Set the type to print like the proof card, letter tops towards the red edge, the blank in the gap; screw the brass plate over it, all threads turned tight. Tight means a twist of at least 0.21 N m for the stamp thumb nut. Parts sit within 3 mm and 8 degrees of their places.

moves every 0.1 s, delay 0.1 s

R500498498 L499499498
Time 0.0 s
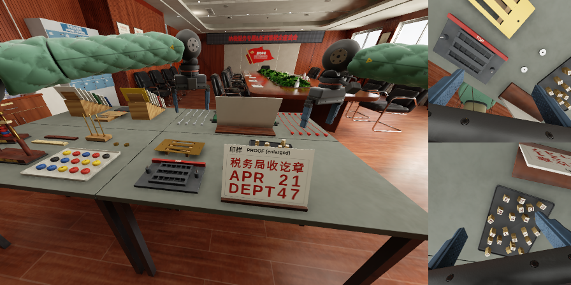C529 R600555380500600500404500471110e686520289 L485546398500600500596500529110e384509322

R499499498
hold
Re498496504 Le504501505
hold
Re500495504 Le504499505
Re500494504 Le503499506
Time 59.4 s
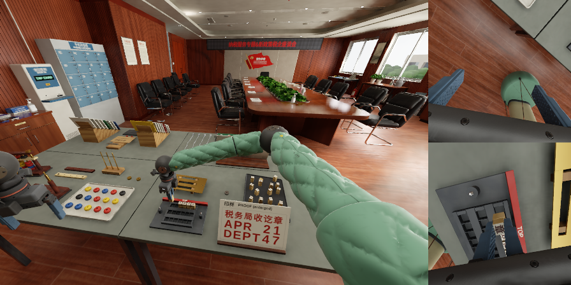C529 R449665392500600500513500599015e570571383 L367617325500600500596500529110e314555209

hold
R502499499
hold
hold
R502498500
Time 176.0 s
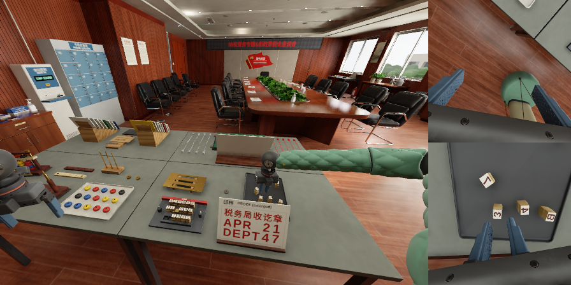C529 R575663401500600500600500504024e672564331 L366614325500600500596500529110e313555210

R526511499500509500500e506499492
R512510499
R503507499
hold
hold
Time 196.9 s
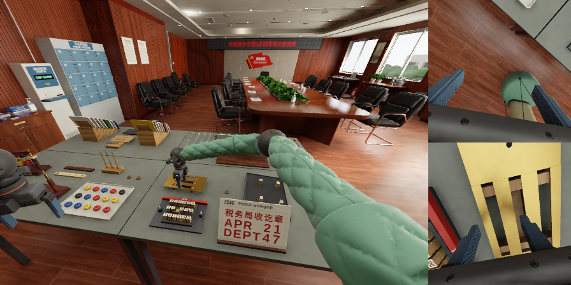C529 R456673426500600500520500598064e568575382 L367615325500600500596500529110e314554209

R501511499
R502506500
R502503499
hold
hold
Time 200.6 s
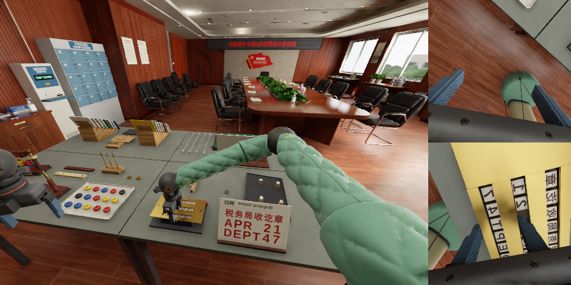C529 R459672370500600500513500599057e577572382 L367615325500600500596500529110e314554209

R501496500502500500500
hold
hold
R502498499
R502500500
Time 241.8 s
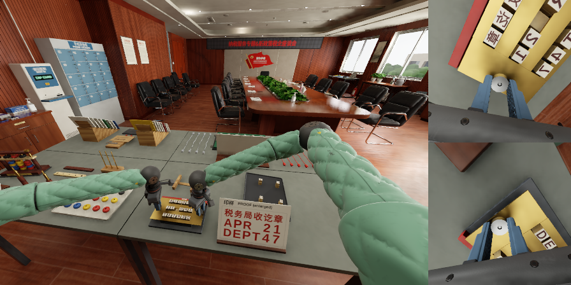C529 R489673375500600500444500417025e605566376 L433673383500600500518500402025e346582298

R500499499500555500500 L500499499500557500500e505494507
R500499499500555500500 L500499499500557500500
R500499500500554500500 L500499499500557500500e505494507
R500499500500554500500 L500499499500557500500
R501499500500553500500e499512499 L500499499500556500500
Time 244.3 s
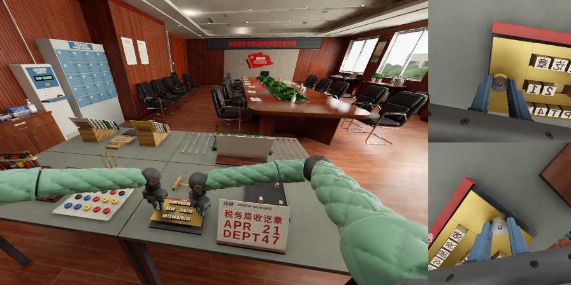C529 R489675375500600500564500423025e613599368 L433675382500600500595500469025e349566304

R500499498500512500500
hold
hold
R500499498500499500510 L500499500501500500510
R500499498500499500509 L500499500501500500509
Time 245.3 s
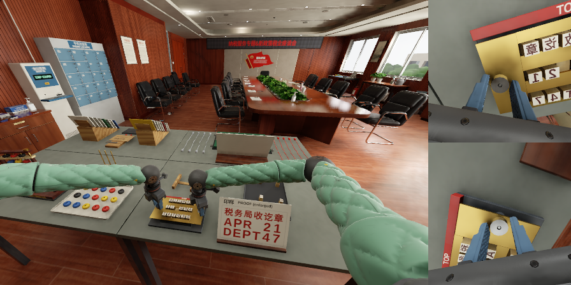C529 R489672375500600500540500408034e614598367 L433672382500600500582500443034e349562304

R499499499500449500500e495488506 L500499499500448500500e503508503
R499499499500447500500 L500499499500445500500
R500498500500447500500 L500499499500445500500
R500499499500447500500e495488505 L500499499500446500500e502508502
R500498499500446500500 L500498499500445500500
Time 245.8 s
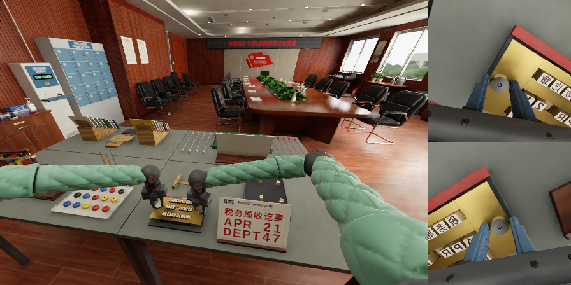C529 R489672375500600500595500470034e613593369 L433672382500600500596500526034e349564304

R500498499500447500500 L500498499501446500500
R501499499500447500500e494489505 L500499499501446500500e502509501
R501499499500447500500 L500499499500445500500
R500498499500447500500 L500498499500445500500
R500498499500447500500e493490504 L500499499500445500500e502508503
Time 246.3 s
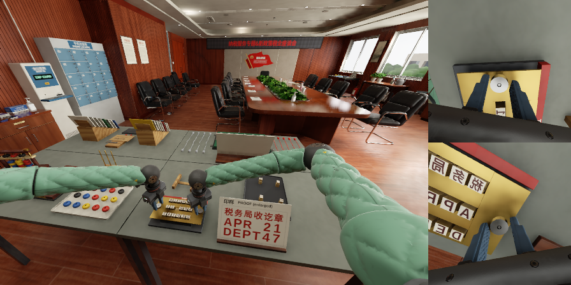C529 R489672375500600500579500562034e612585372 L433672383500600500530500595034e348566303

R500498499500446500500 L500499499500445500500
R500498499500448500500 L500499498500446500500
R500499498500448500500e492491504 L500499498500446500500e502509502
R500498499500447500500 L500498499501446500500
R500499499500446500500 L500497500501445500500
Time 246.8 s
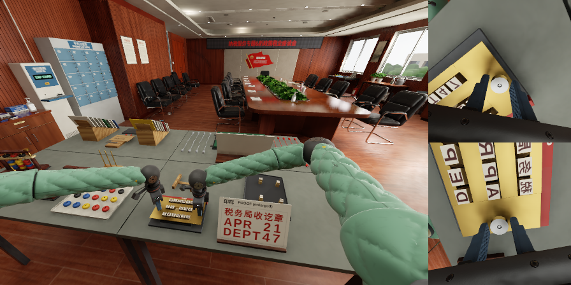C529 R489672375500600500495500600034e610579373 L433672382500600500437500578034e347569302

R500499499500447500500e491491504 L500498499500445500500e503510502
R500499499500447500500 L501499499500445500500
R500498499500447500500 L501499499500445500500
R501499499500447499500 L500499498500446500500e503510502
R500498499500447500500 L500498499500450500500
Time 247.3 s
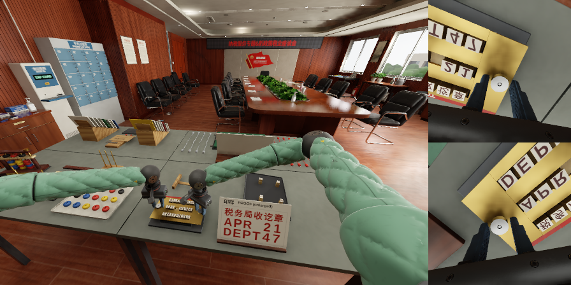C529 R489672375500600500420500560034e608573375 L433672383500600500400500499034e347573301

R500498499500447500500e490489504 L501499499500468500500
R500499499500447500500
R500498499500447500500 L500498499500498500500
R500498499500448500500
R501499499500448500500e490493503
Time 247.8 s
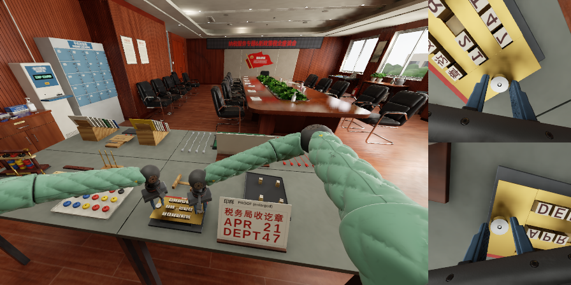C529 R489672375500600500409500459034e606567376 L433672382500600500417500444034e346574300

R501499499500450500500
R500498499500468500500
hold
hold
R500499499500500500466 L501499499500500500466
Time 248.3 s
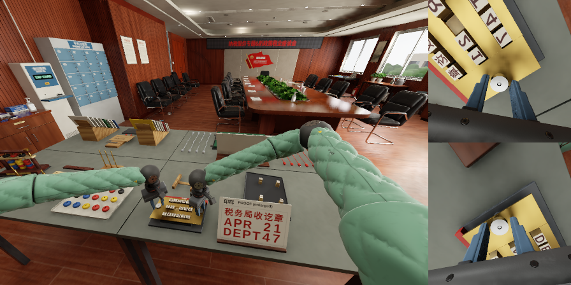C529 R489672375500600500454500411034e604564376 L433672382500600500417500444034e346574300

hold
hold
hold
R500498499501504500500 L500498499500504500500
R500498499500522500500 L500498499500523500500
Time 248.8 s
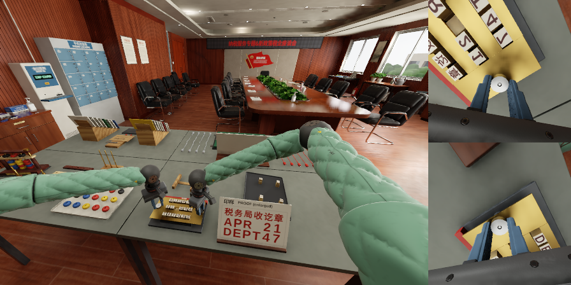C529 R489672375500600500454500411025e604564376 L433672382500600500417500444027e346574300

R500498499500542500500 L500498499501543500500e505497506
R500498499500552500500 L500498499501554500500
R500498499500553500500e498510500 L500498499500555500500
R500498499500553500500 L500498499500555500500
R500498499500553500500 L500498499500555500500e506496507
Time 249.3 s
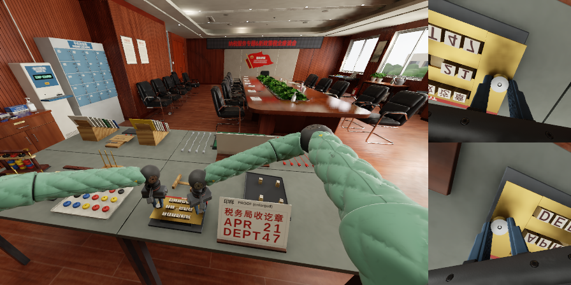C529 R489672375500600500412500453025e606568376 L433672382500600500400500503027e347571301

R500498499500554500500 L500498499500556500500
R500498499500554500500 L500498499500557500500
R500498499500554500500 L500498499500556500500e505497506
R500498499500554500500e500512499 L500498499500556500500
R500498499500553500500 L500498499500555500500
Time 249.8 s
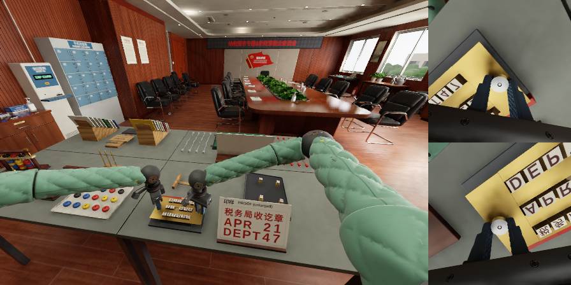C529 R489672375500600500417500556025e608574374 L433672382500600500459500591027e348568302

R500498499500553500500 L500498499500555500500
R500498499500554500500e500514498 L500498499500557500500
R500498499500555500500 L500498499500558500500
R501498499500555500500 L500499499500557500500e506499506
R501498499500555500500 L500499499500557500500
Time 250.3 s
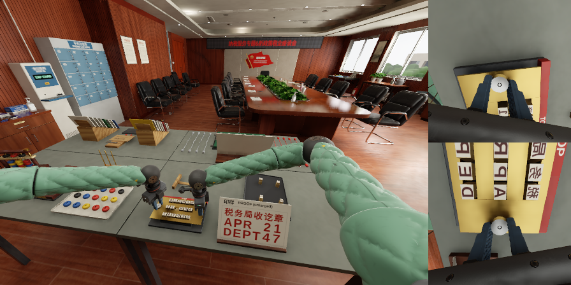C529 R489672375500600500499500600025e610580373 L433672382500600500555500583026e348566303

R500498499500554500500 L500499499500557500500
R500498499500554500500e499516499 L500499498500554500500e505500506
R500498499500554500500 L500499499500534500500
R501498499500555500500 L500498499500514500500
R500498499500556500500e499514497
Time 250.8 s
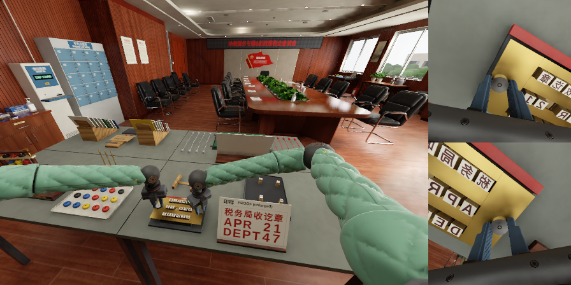C529 R489672375500600500582500557026e612586372 L433672383500600500600500510026e349563304

R500499499500557500500
R500499499500556500500
R501499498500551500500e498515497
R500499499500533500500
R500499499500513499500
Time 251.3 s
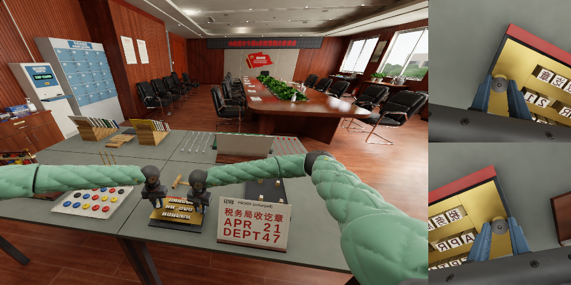C529 R489672375500600500594500465028e613593369 L433672382500600500600500507025e349563304

hold
R500499498500501500500
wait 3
L501498498
hold
hold
R500499499500512500500 L501498498500510500500
R500499499500521500500 L501498498500520500500
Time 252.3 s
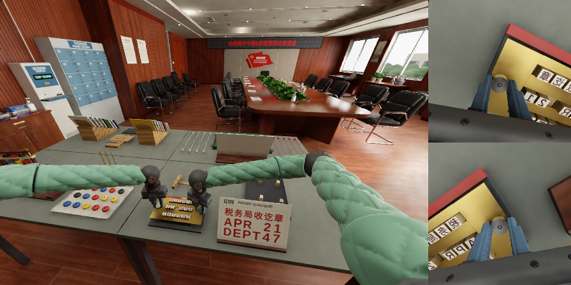C529 R489672375500600500589500455027e613593369 L433672382500600500600500506025e349563304

R500499499500516500500 L500498499500516500500
L500498499500508500500
hold
hold
R500499499500511500500
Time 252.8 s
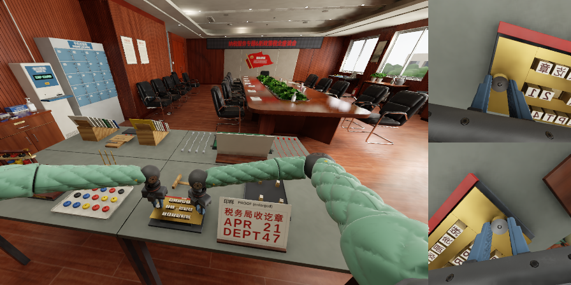C529 R489672375500600500578500438026e613595369 L433672382500600500599500489026e349563304

R500499499500521500500e496505500
R500499499500516500500
hold
R501499499500503500500
hold
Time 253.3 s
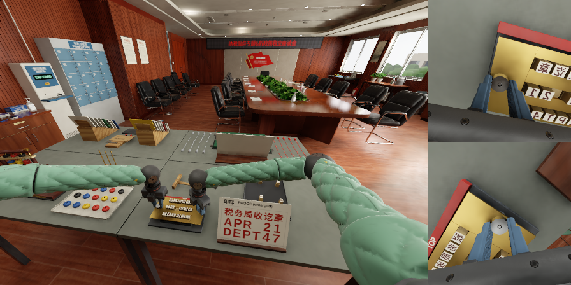C529 R489672375500600500566500425025e614596368 L433672382500600500599500489026e349563304

hold
R500499499500502500517 L501498499500502500516
hold
hold
hold
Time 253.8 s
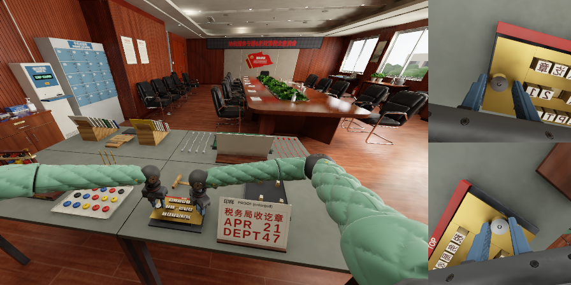C529 R489672375500600500565500424040e614596368 L434672382500600500599500488042e349563304

R500498499 L500497499
R500491499 L500491499
R500482499 L500483499
R500473499 L500473499
R501467497e497495502 L499466497e499485498
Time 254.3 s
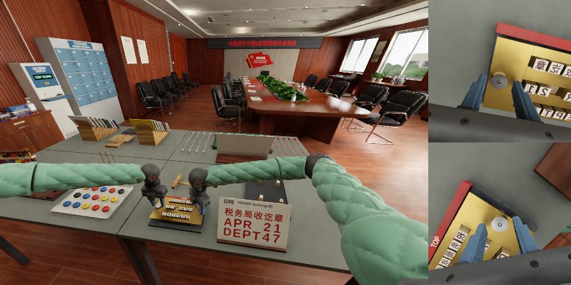C529 R489668375500600500564500423042e614595368 L434669382500600500599500487042e349561303

R502461492e500484504 L492461490
R504459487 L486460482
R504459485 L482460478
R504464484 L483464478
R502473489 L487472484
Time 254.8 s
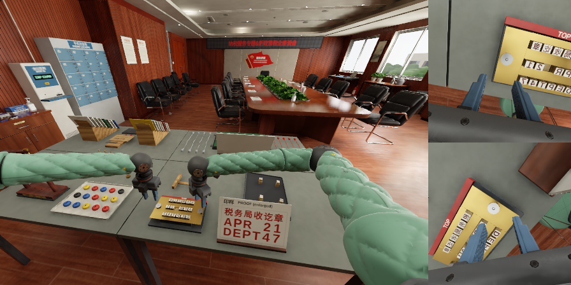C529 R491649371500600500564500423042e617586369 L429650376500600500599500487042e342550295

R502483493 L492483490
R501492497 L497492496
hold
hold
hold
